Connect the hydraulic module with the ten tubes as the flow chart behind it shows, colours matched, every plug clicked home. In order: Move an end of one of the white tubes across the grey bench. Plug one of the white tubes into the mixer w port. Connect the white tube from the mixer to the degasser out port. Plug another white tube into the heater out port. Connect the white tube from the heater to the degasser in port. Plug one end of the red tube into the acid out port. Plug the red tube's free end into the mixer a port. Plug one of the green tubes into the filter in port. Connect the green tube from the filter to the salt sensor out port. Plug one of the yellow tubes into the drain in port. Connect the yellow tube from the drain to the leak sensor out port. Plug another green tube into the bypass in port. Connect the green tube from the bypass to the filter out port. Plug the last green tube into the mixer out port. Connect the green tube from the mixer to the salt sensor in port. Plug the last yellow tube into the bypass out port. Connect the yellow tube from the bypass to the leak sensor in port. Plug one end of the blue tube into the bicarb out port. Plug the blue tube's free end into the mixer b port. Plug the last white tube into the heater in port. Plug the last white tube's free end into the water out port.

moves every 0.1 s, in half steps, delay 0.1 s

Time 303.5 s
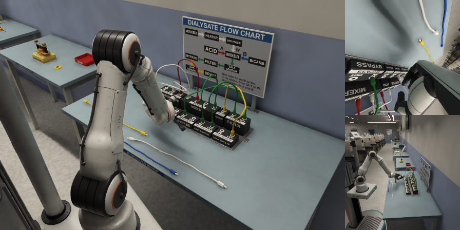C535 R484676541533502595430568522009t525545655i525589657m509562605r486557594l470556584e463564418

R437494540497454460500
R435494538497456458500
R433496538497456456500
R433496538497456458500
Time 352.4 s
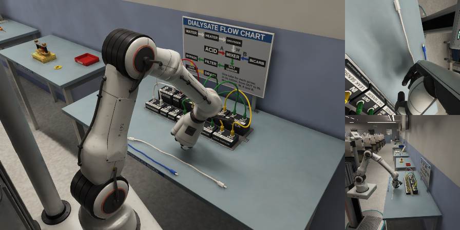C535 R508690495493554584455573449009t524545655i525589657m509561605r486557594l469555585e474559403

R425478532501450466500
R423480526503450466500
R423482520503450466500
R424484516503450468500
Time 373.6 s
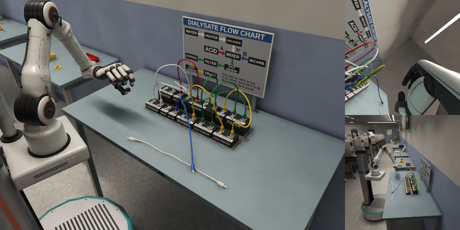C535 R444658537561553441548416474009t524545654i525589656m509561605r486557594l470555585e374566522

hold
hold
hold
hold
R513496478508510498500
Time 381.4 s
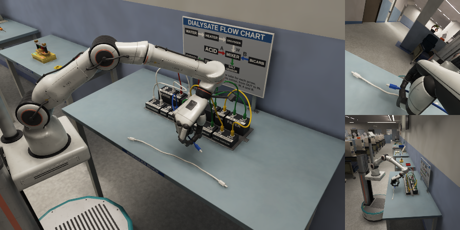C535 R510681467496600491427491432000t524555654i527573656m510564590r486559580l469559573e436590485

R495412556485446524500
R498410560485444526500
R500412562485446526500
R504416564485446526500
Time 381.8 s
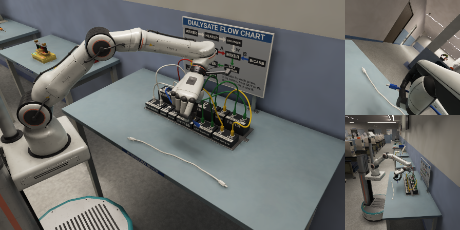C535 R509662479484596478463474411000t524556654i527573656m510564589r485561580l469559572e431585495

R508420568485446526500
R512424572485448528500
R518428576485448528500
R520432583485446528500
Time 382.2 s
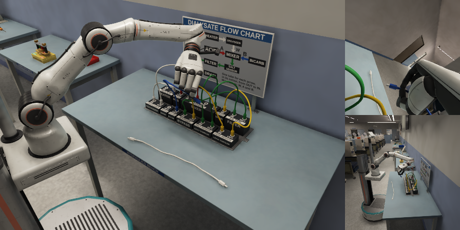C535 R511643493478589461507461408000t524556654i527573656m510564589r485561580l469559572e426584504

R522436589485446528500
R524440595483446528500
R526450595483448528500
R526458595483448530500
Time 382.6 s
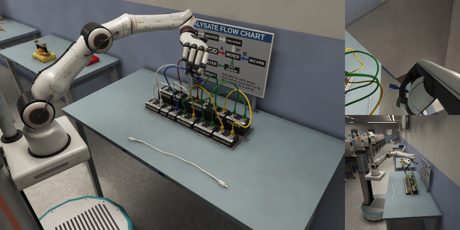C535 R516629511479579442550458424000t524556654i527573656m510564589r485561580l469559572e423588514

R526472589483450530500
R526486581481450530500
R528502573481450532500
R530514569481450532500
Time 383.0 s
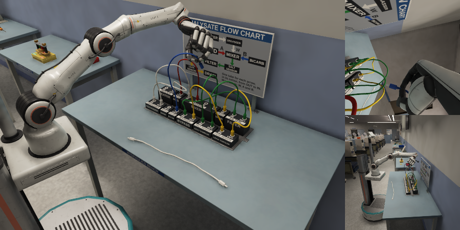C535 R522622529486565426582465454000t525556654i527573656m510564589r485561580l469559572e422595523

R534528561481450532500
R537542553481452530500
R533564543483458528500
R527590533487464522500
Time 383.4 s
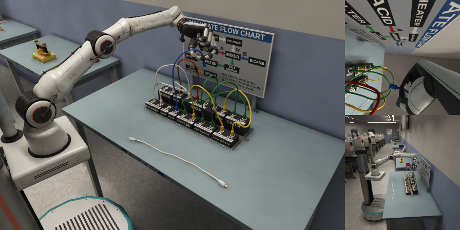C535 R530627542500550414598484490000t525556654i527573656m510564589r485561580l469559572e421599527

R516612516494478512500
R506624502
R500618496
R498606496
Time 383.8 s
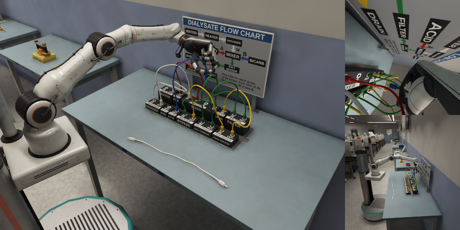C535 R534649547509544411600495507000t525556654i527573656m510564589r485561580l469559572e421602529

R498582498
R498560498
R498534498
R498518498
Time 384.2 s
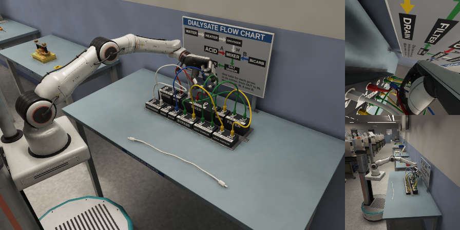C535 R534667547509545411600495507000t525556654i527573656m510564589r485561580l469559572e423607530

R500506498
hold
hold
hold
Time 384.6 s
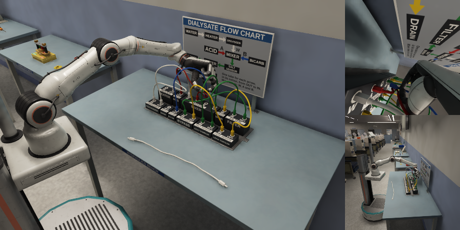C535 R534670546509545411600495508000t525556654i527573656m510564589r485561580l469559572e424608531

hold
hold
hold
hold
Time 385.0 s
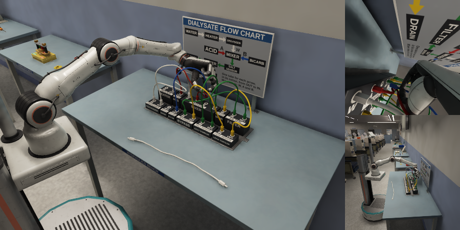C535 R534670546509545411600495508000t525556654i527573656m510564589r485561580l469559572e423608530

hold
hold
hold
hold
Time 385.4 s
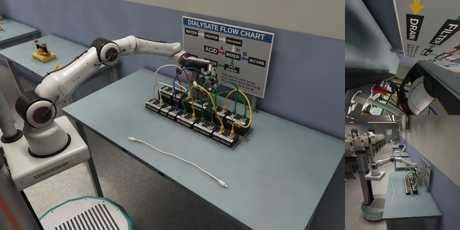C535 R534670546509545411600495508000t525556654i527573656m510564589r485561580l469559572e423608530

hold
R500502494500496504500
R500506490500490506500
R500506488500488506500
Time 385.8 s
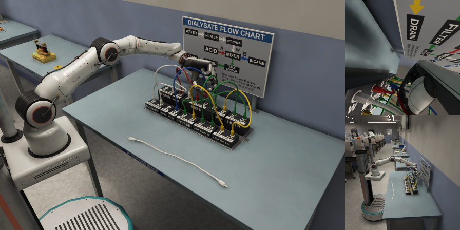C535 R535670546510545411600496509000t525556654i527573656m510564589r485561580l469559572e423607530

R500508488500488508500
R500512492
R500514496
R498516498
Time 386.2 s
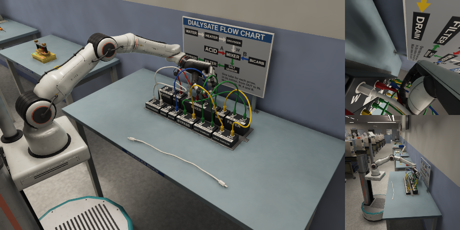C535 R535672544514545412599501516000t525556654i527573656m510564589r485561580l469559572e423602528

R498514498
R498508498
hold
hold
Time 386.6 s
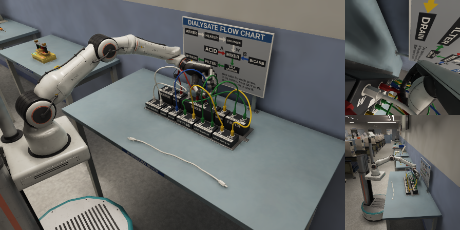C535 R535675544514545412599501516000t524556654i527573656m510564589r485561580l469559572e423603528

R498506500
R498508504
R498508506
R496508504500500500500
R496514500
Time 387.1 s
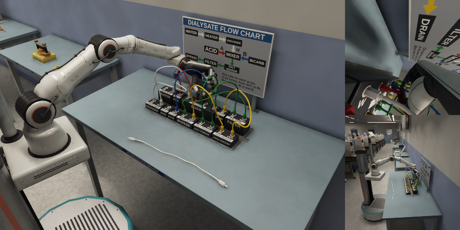C535 R535675545514546412599501516000t524556654i527573656m510564589r485561580l469559572e423604529

R498518498
R498522498
R498520498
R498512498
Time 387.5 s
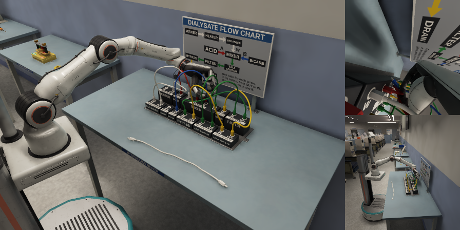C535 R535679546514546412599501516000t524556654i527573656m510564589r485561580l469559572e423605529

R498516498
R498518498
R498512498
R498512498
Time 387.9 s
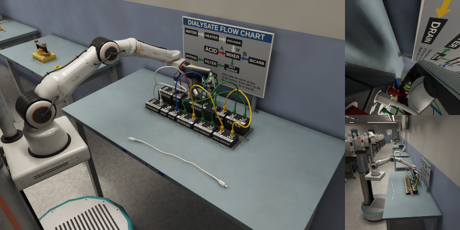C535 R535681546514546412599501516000t524556654i527573656m510564589r485561580l469559572e424607529

R498512498
R498510498
hold
hold
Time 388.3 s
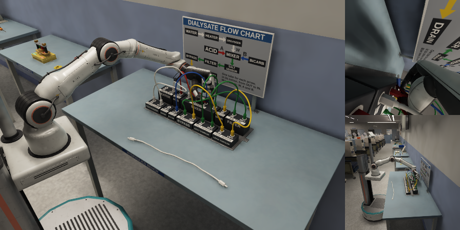C535 R535683546514546412599501517000t524556654i527573656m510564589r485561580l469559572e424608530

hold
R498492496
R498478496
R498468496
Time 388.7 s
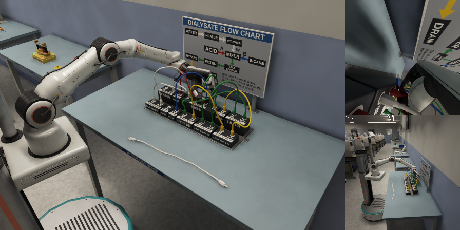C535 R535682546514546412599501517000t524556654i527573656m510564589r485561580l469559572e424607530

R498464496t502515493i503485491
R498464498t502516492i503484490
R500464498
R500474494t502517491i503483489
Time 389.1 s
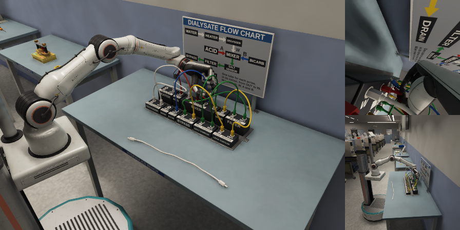C535 R535675546514546412599501516000t525556654i527573657m510564589r485561580l469559572e423604529

R500482488t502518491
R500488490
hold
hold
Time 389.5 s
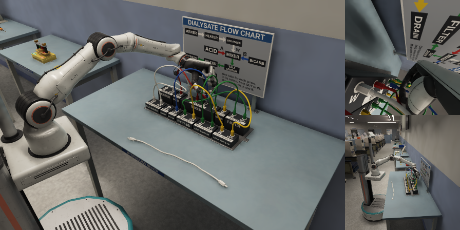C535 R535671544514546412599501516000t525556654i527573657m510564589r485561580l469559572e422601527

hold
hold
hold
hold
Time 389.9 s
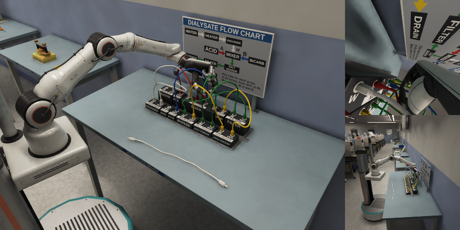C535 R535671544514546412599501516000t525556654i527573657m510564589r485561580l469559572e422601527

hold
R498502496498500500500
R498504496496500502500
R498510498
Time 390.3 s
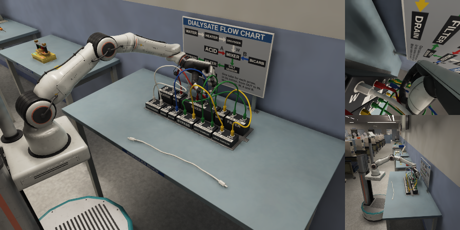C535 R535672544514545412599501516000t525556654i527573657m510564589r485561580l469559572e422601528

R498514500
R498514498
R498512498
R500508498
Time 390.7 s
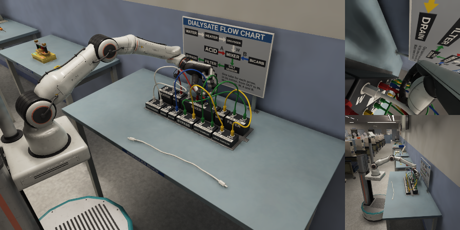C535 R535675544514544411599502516000t525556654i527573657m510564589r485561580l469559572e423603528

hold
hold
hold
R498504500
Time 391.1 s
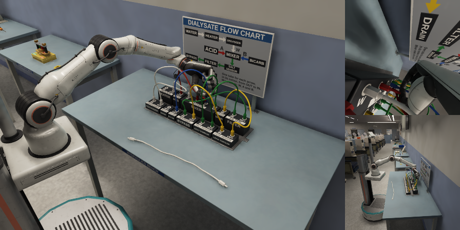C535 R535675544514544411599502516000t525556654i527573657m510564589r485561580l469559572e423604528

R496506502
R496506504
R496508502
R498512500
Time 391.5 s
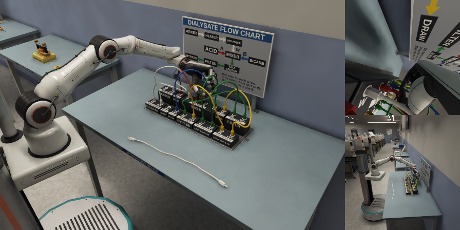C535 R535676545514544411599502516000t525556654i527573657m510564589r485561580l469559572e423605529

R498516498
R496520496
R496518496
R496522496
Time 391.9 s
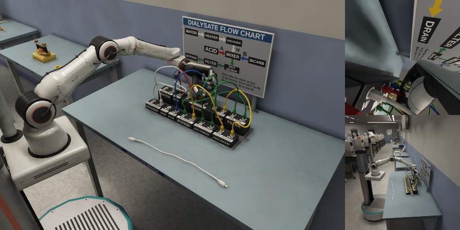C535 R535677546514544412599502516000t524557654i527573657m510564589r485561580l469559572e423606529

R496526496
R496530494
R496532494
R494536492t503517491
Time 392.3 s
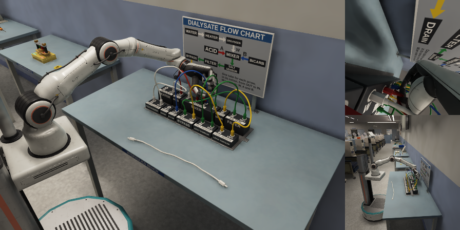C535 R536678546515545412599501517000t524557654i527573656m510564589r485561580l469559572e424607530

R494540492
R494542492t502515493i503484491
Rt502512495i502487493m500500501l500500501
Rt502509496i502490494m500500503r500500502l501499502
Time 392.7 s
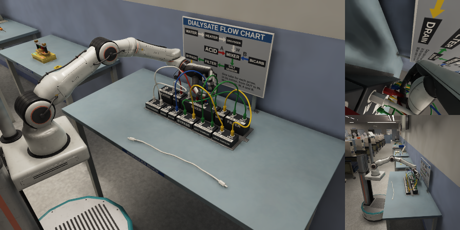C535 R536678546515546412599500517000t524557653i527573656m510564589r485561580l469559572e424607530

Rt502506498i499493496m500499504r500499503l501499503
R492530492i497492496m500499504r500499504l501499503
R488512488i501492496m500499504r500499503
R482498484l501499502
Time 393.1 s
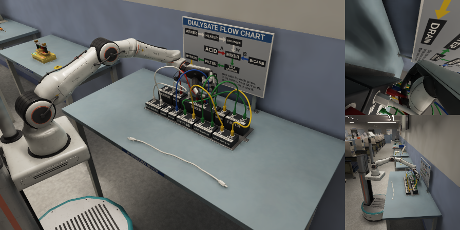C535 R535680546514545412599501517000t518556653i527574657m510562593r486560583l469558576e424608530

R484504486t507508498i501490495
R490516488t506505499i500492496r500500501
R492526488t506503500i500494497m499500502r500499502l501500502
R492530488i501493497m499500503r500499502
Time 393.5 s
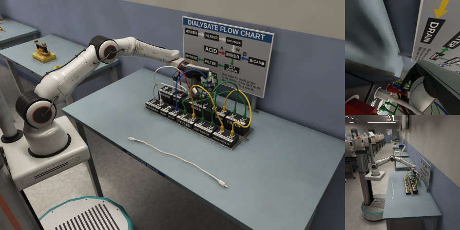C535 R534680546515545412599501517000t518557653i526576657m510562595r486559585l469557577e423605529

R492530488t506504499r500499502l501499502
Ri501491496
Ri502490496
Rt506506498
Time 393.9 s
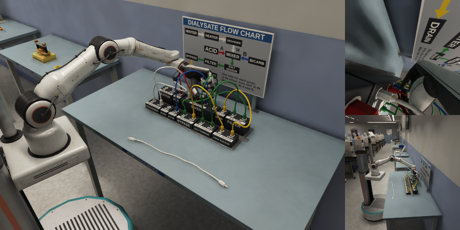C535 R534680546515545412599501517000t519556653i526576657m509562598r486558587l470556579e423606530

R492528488i502490496r500501499l500501499
R492534488t506507498i502489495m500500499
R492540488
R492542488t506508498i502488495r500500499l501500499
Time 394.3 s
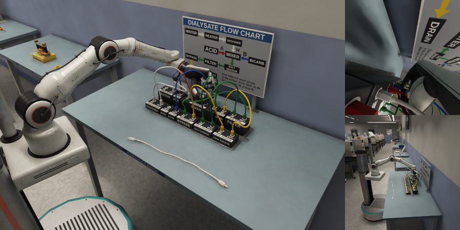C535 R534680546515545412599500517000t519556653i526576657m509562597r486559587l469557578e423606530

Rt506508497m500500499r500500498
Rt506509497i502487494l501500499
Rm500501498l500501499
R490540486t507510496i503486493r500501499
R490518488t507511496r500501499l500500499
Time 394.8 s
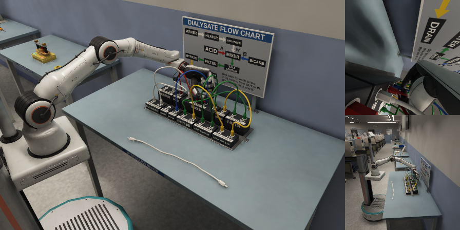C535 R534681546515545412599500517000t519557653i526576657m509563595r486559585l469558577e423606530

R490494488i503485493m500500499r500501498
R490490488t505511495m500500499l501500499
Rt505511495i499484492m500500498l501501499
R492496492t505512494
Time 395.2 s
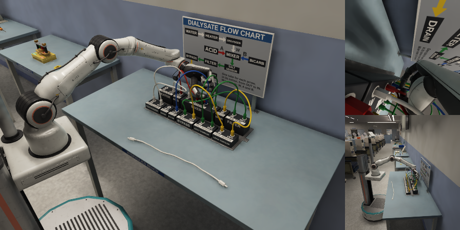C535 R534679545514545412599502516000t522558654i531576657m509563594r486560583l470558576e423605529

Rt504510495i499486492r499500499
R498496498500500500500t504507497i499488494r499500500
Rt504504498i499491496m500500502r500499501l500499501
Rt504502499i499493497m500499504r500499503l501499502
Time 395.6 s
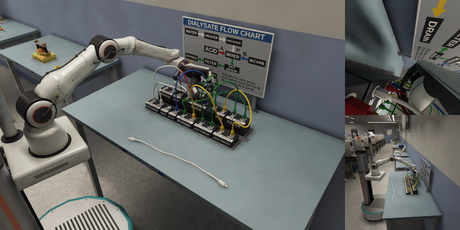C535 R534679546514545412599502516000t520557654i527576658m509563593r486560583l469558575e423605529

Rm500499505r500499504l501499503
R498496494m500500504l501499503
Rt505502499i501494497m500500503r500499503
Rt505498500i500501498m500500503r500500503l500500502
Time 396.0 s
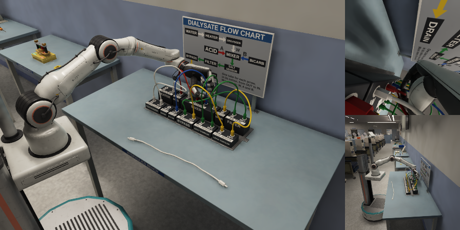C535 R534679546514544411599502516000t520556654i526576658m509562598r486558587l470557579e423605529

Rt504492500i499509498m500499505r500500503l500500502
Rt502490501i498511499m500499505r500500503l500500502
Rt501490501i498510500m500500503r500500503l500500502
Rt501493500m500501503r500500503l500500502
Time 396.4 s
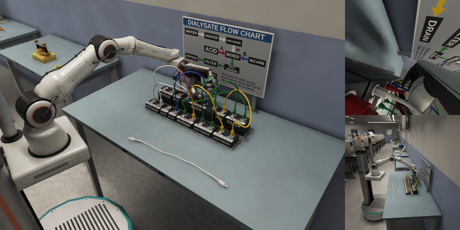C535 R534678545514545412599502516004t523548654i525586657m509561604r486558591l469556581e423604529

Ri500501500r500499502l500500502
Rr500499502
Rl501499501
Rt501500501l501499501
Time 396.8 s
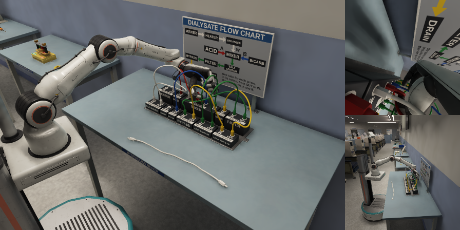C535 R534679545514545412599502516011t524543655i525588657m509562606r486557594l470556584e423604529

hold
R498498498t501501501
Rt501501500
R498498502t501501500
R494496512t501501500
R491486526498500500500
R489470540t501501500
R491444540
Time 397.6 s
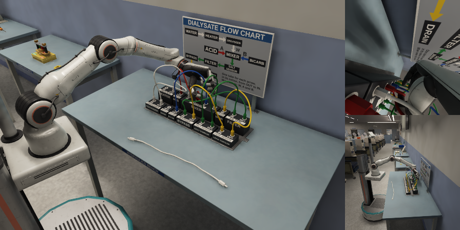C535 R533678548514544411599502516009t525544655i525588657m509562606r486557594l470555584e422606530

R493414528
R496388512t501500499
R498372502
R498368498
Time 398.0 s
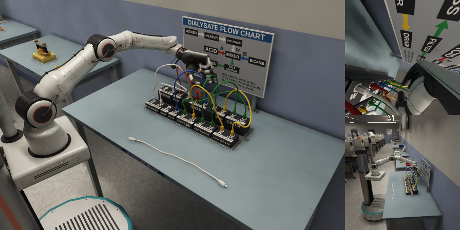C535 R532661554514544411599502517008t525545655i525588657m509562606r486557594l470555584e420603531

R500368500t499500500
R504414496
R510506486498500498500
R521584475498502494500
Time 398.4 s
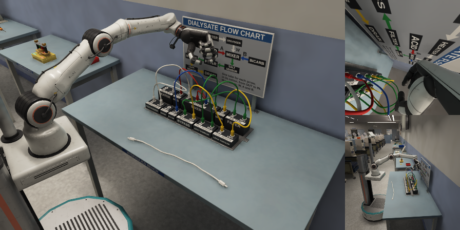C535 R532635554514545412599502517009t525545655i525588657m509562606r486557594l470555584e418598529

R533614469502502492500
R545578467508502486500
R559498474515504478500
R563424476519508472500
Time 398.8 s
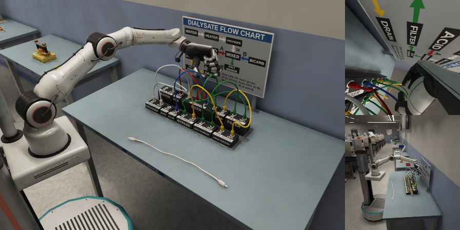C535 R539654549515545412599496515008t524545655i525588657m509562606r486557594l470555584e422602528

R549390469519512472500
R533390449519518470500
R520404424521528469500
R505438400523538467500
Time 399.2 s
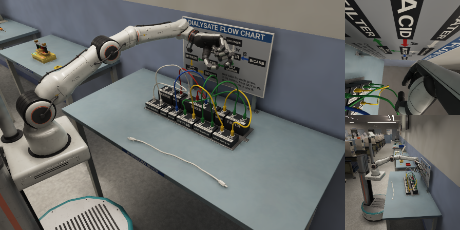C535 R550635542517554417596474503008t524545655i525588657m509562606r486557594l470555584e426604525

R491474388525544467500
R481498383525546469500
R473508381523548469500
R469512387521548471500
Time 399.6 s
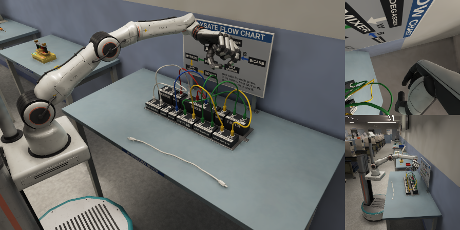C535 R549628519508567426583454467008t524545655i525588657m509562606r486557594l470555584e428597517

R469514391523548469500
R471522397523548469500
R471534399523548469500
R473548401523548469500
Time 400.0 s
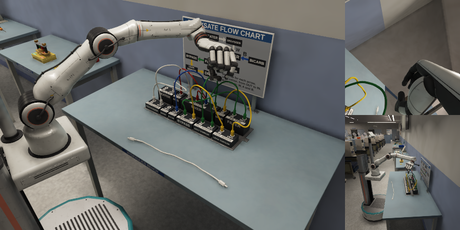C535 R543631497502578438553446434008t524545655i525588657m509562606r486557594l470555584e429590508

R475562403523548469500
R478574407523548471500
R480582409521550471500
R480584411519550468500
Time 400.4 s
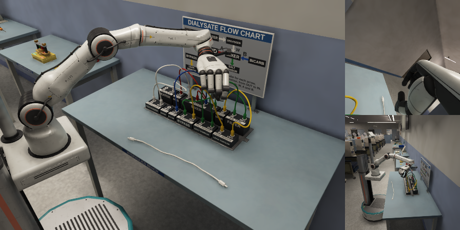C535 R538645477503588452512452413008t524545655i525588657m509562606r486557594l470555584e432589500

R482586416519550468500
R484584418521550471500
R488582422521548471500
R488584424521548469500
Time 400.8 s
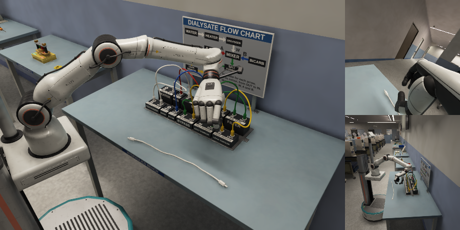C535 R536664459510593464469468410008t524545655i525588657m509562606r486557594l470555584e437593491

R488588424521548469500
R488584430521544473500
R490580442517536476500
R491568460512526482500
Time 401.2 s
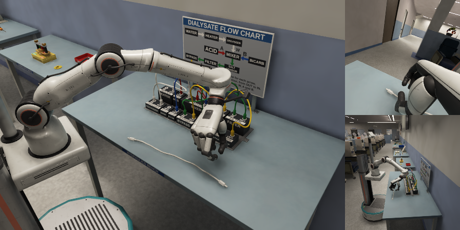C535 R535684443520594473434492425008t524545655i525588657m509562606r486557594l470555584e442598480

R492550482506514490500
R494530494504504496500
R496510500502500498500
hold
